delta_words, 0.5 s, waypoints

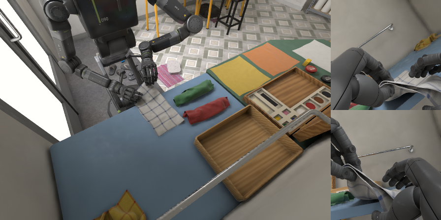R -140 648 553, 94 17 -30, -8 -74 -66, 56, tips 15 11 124, 21 82 125, 4 82 125, -12 83 122, -28 85 109. L -104 596 588, 12 67 -73, -11 74 66, 0, tips 15 -39 124, 21 -53 126, 4 -52 125, -12 -47 122, -28 -50 109. Base. Camera 663, -2 82 57, 100 2 0

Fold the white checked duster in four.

R right 2 up 14 near 6 tipaway 5 cw 7 tipleft 5 close 13t501505500i499495500m500496500r500492500l500493500 L right 2 away 2 tipaway 1 cw 8t500496499i500504499m500501500r500500500l500500500 B501500500
